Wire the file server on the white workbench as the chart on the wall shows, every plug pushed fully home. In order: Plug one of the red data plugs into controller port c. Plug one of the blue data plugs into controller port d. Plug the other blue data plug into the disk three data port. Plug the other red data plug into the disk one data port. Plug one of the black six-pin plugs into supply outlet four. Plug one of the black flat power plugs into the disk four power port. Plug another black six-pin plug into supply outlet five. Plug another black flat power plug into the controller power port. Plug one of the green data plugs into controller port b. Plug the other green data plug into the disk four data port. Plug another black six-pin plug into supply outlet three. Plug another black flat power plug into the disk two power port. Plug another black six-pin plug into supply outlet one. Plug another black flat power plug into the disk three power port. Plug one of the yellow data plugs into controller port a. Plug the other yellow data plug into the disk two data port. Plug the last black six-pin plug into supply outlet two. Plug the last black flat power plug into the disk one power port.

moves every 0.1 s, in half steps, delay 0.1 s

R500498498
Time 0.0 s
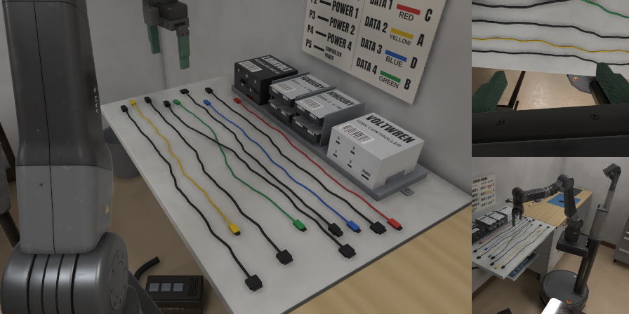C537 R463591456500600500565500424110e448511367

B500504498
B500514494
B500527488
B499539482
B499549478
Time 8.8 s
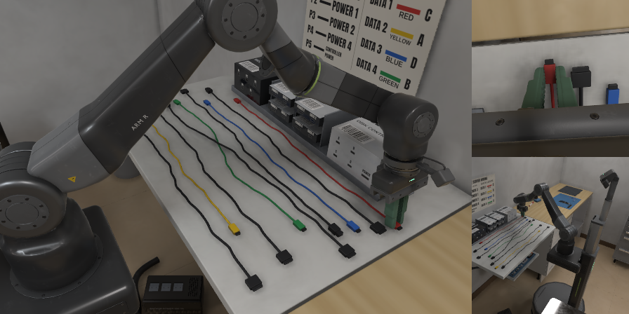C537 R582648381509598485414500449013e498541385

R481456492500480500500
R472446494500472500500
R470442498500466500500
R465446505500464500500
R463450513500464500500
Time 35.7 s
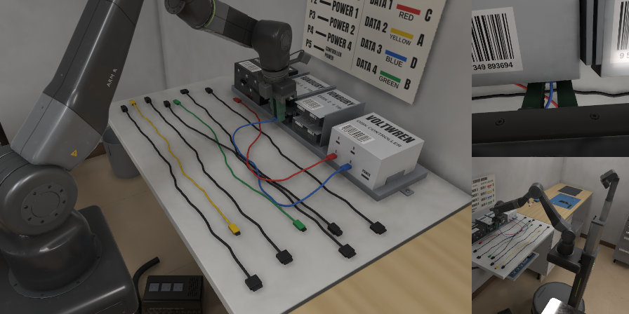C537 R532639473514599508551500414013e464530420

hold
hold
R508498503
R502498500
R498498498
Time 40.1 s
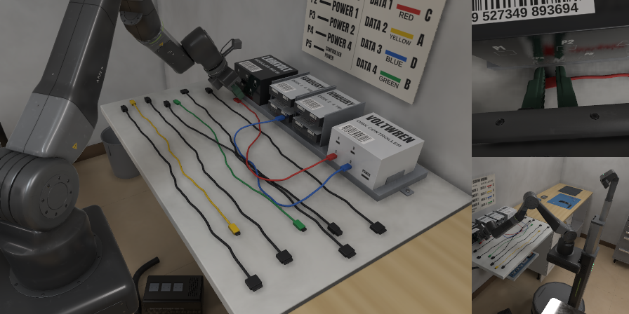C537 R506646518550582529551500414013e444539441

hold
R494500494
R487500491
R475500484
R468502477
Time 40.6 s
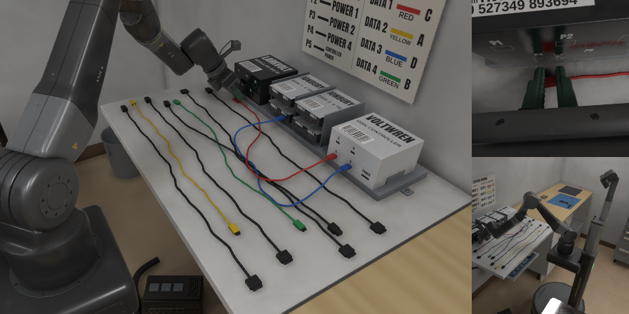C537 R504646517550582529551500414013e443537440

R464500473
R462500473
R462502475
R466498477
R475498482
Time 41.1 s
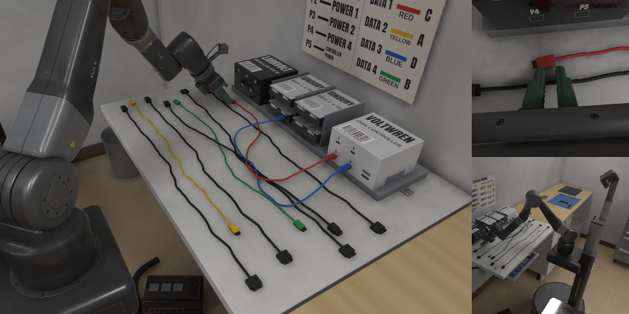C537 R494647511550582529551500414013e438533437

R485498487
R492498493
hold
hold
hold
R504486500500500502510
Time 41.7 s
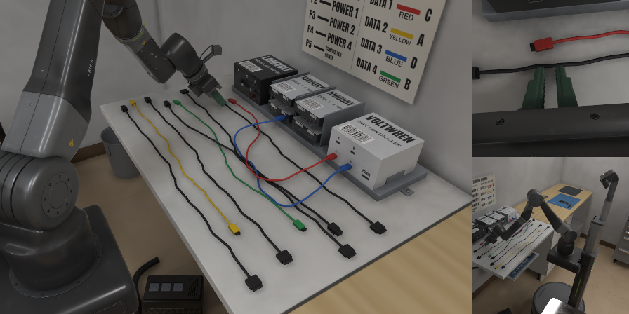C537 R491647509549582529551500414013e438532436

R512476503498502506500
R527472508495504508500
R541478515495504508500
R549490518495504510500
R551502516495504510500
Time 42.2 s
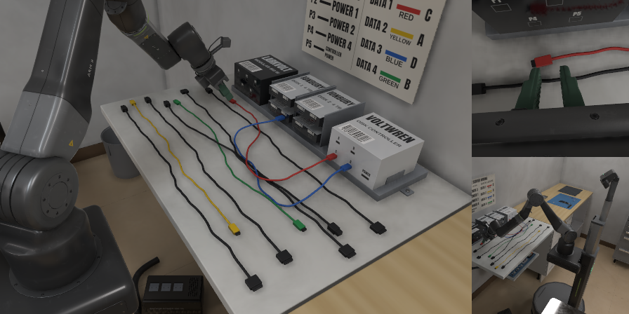C537 R499642512545586525549500413023e440533436

R541518511495504510500
R526528506495506510500
R512526501495504508500
R502516498498502504500
R498506498498502502500
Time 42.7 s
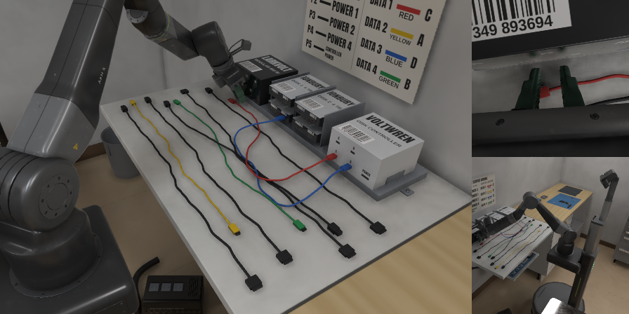C537 R507648515538590520546500411023e445540441

R498500498
R494498496
R491498491
R481498485
R473498480
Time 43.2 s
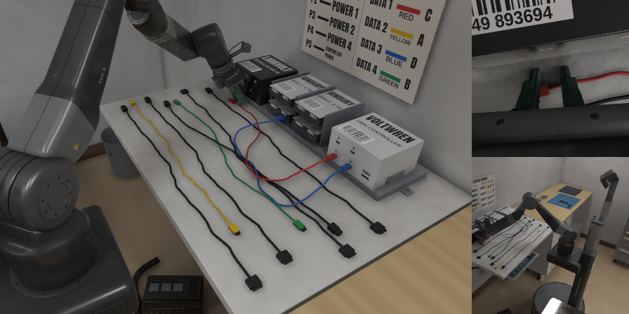C537 R505648514538591519545500411023e444539441

R469496480
R470498478
R470498478
R471498480
R477500484
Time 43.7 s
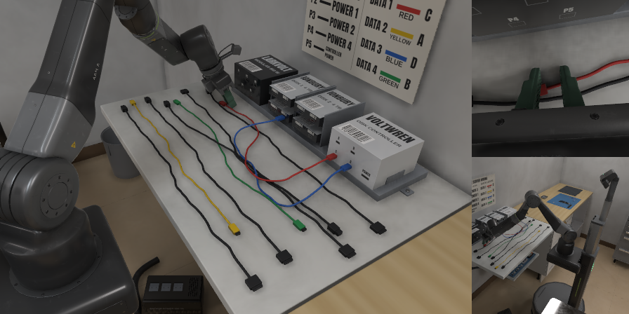C537 R497648509538591519545500411023e440534438

R487500489
R494498494
hold
hold
R498496498
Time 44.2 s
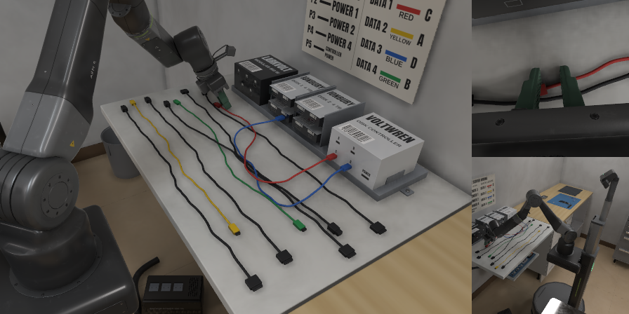C537 R494648507538591519545500411023e439533437

R498492498
R500490498
R500490496
R500492496500498500500
R498492498500490502500
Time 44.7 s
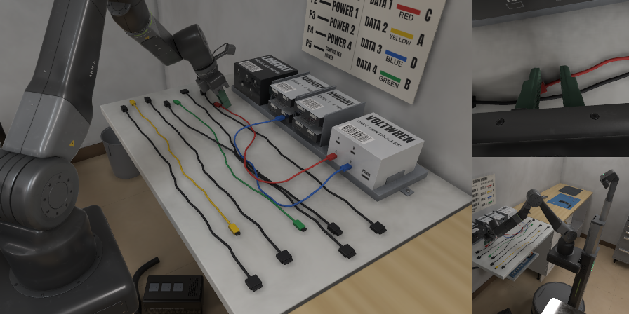C537 R494647507538591519545500411023e439532436

R498490498500480502500
R500490498498472504500
R500490498498466504500
R498490498498464504500
R496490498496462506500
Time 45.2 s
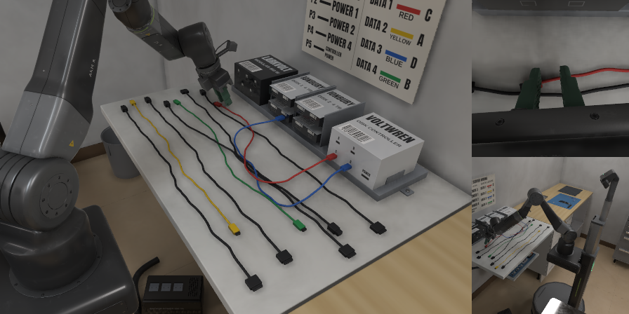C537 R494645507530592525565500424023e441530433

R498492498496462506500
R498492498496464504500
R496490500496464502500
R496490498496462504500
R498492498496462504500
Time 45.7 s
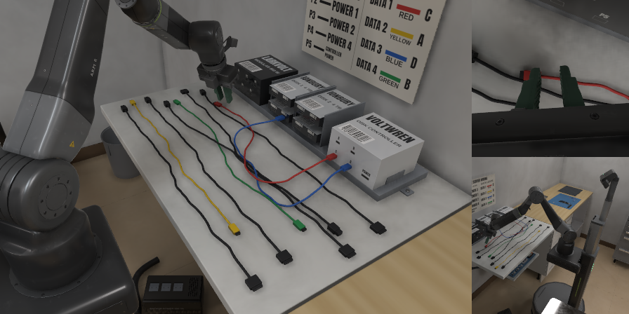C537 R494643507517594530587500451023e444529431

R498492498496464502500
R494492498494464502500
R494492498494464502500
R494494500494462502500
R494494500494462502500
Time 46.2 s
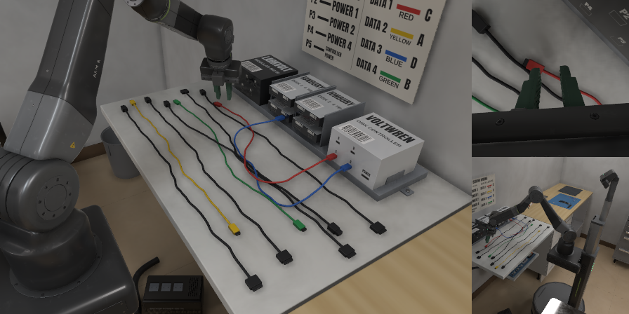C537 R493641507505596528599500485023e446530431

R494494500496464500500
R494494498496464500500
R492494497494464500500
R492496499494464500500
R492498499494464500500
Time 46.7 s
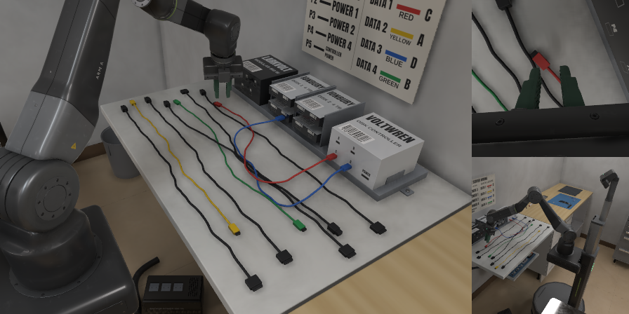C537 R491640508495597523598500520023e448532432

R494498500494464498500
R494498500496462498500
R492498499496464498500
R494498498496470498500
R496496498498478498500
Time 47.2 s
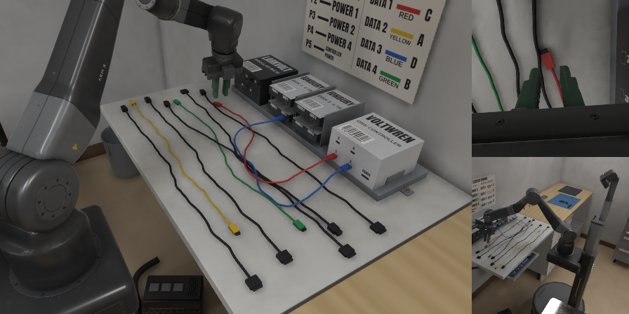C537 R489640508490598516585500552023e448534435

R498496498498488500500
hold
hold
hold
R498508502496490496500
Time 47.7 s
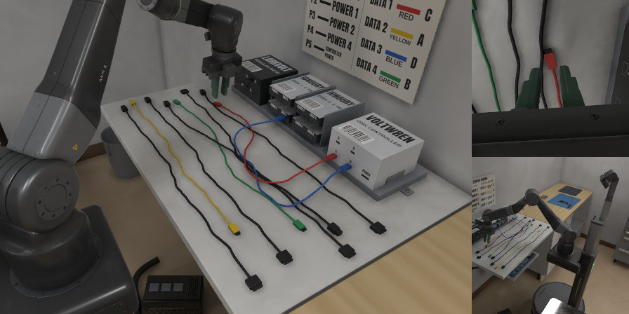C537 R489640508489598514581501559023e449535435

R496520506491480491500
R494530506491478491500
R496532502493480491500
R500526498494488494500
R500514498
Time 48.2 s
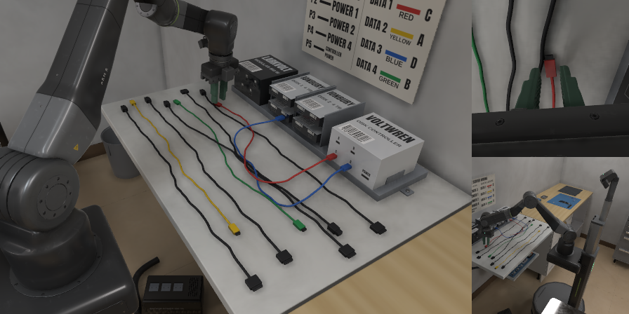C537 R488647510495600505570500571023e447540441

R500506498
hold
R498498498
R498498498500500500477
hold
hold
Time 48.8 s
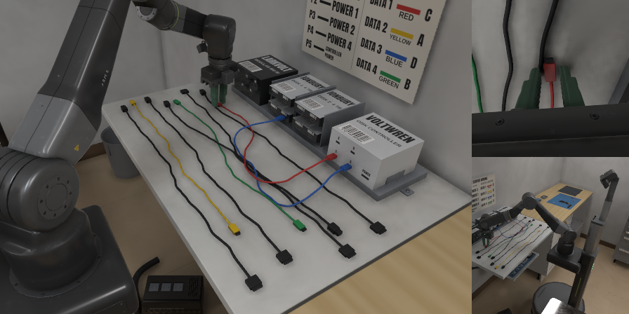C537 R488648510495600504570500572023e447541441

hold
hold
hold
hold
hold
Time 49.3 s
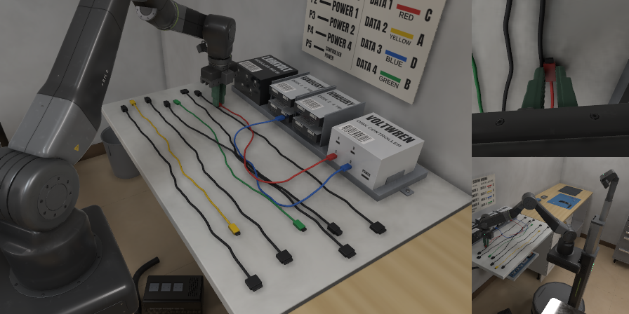C537 R488648510495600504570500572013e447541441

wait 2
R498494494
R497486490502502500500
R493474483502510500500
R490464477500520500500
R490458473500528500500
R492456469500532500500
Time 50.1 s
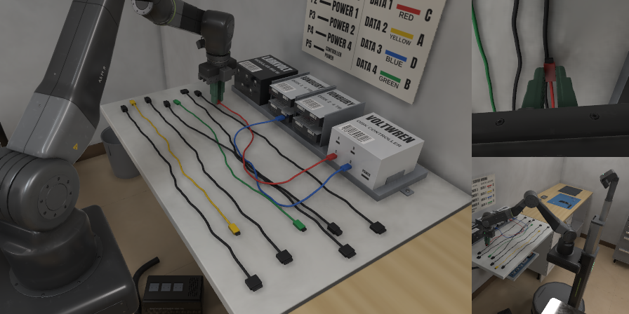C537 R487643506496600506577500564013e445534436

R497456466498536500500
R501458464498536500500
R507460462500536500500
R511462461500536500500
R515466461500536500500
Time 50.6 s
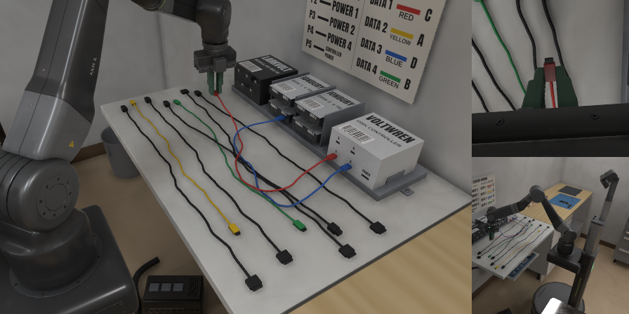C537 R487631497498600507594500534013e443525426

R521470460500536500500
R525472458500534500500
R527474460498534500500
R529478460498536500500
R531482460500536500500
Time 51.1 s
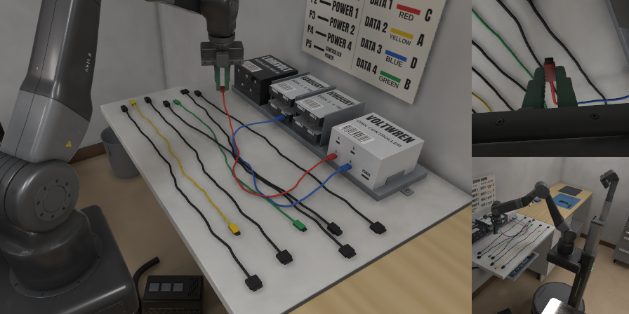C537 R494624487500600506600500501013e444520418

R533484460500536500500
R535484461500536500500
R537486463500536500500
R537488463500536500500
R539492465500536500500
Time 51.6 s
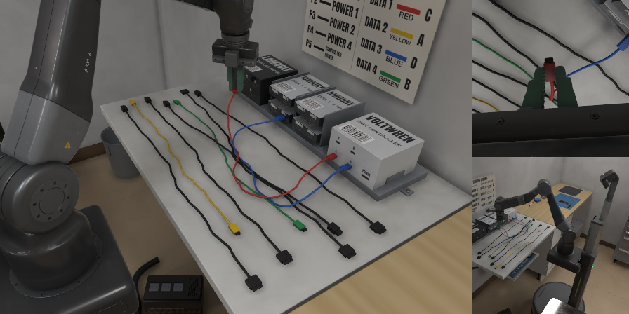C537 R504620477502600506594500466013e447517413

R541494467500536500500
R544496469500536500500
R546500473500536500500
R546504479500534500500
R547510486498534498500
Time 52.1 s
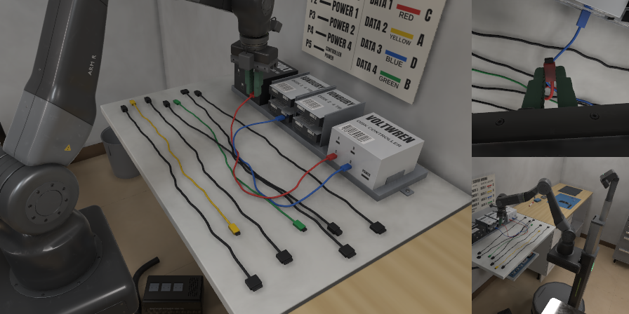C537 R516620469504600505577501436013e453519411

R546516496498536498500
R544520503500536500500
R535522509502528500500
R527520510500520500500
R517512507500512498500
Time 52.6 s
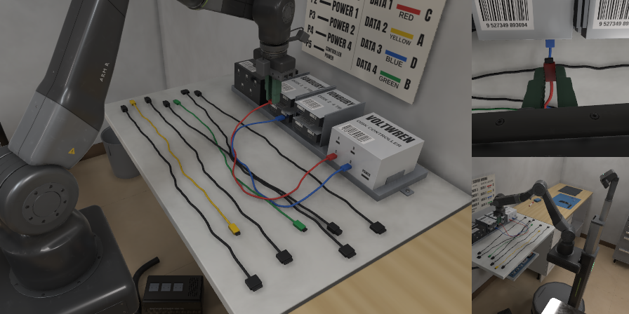C537 R528625470505600503554500416013e461526416

R510506505
hold
hold
hold
R502500502
R504500504
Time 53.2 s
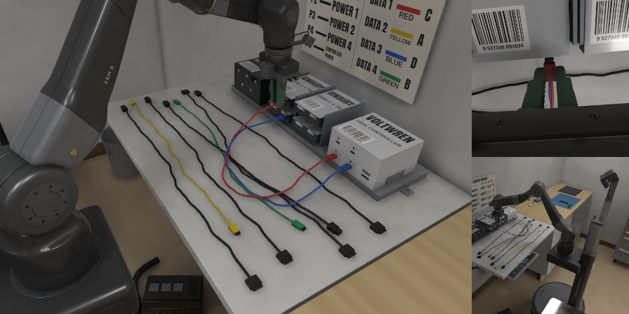C537 R530627471506600503551500414013e462527417

R506500502
R508498503
R510498505
R513498507
R517498509
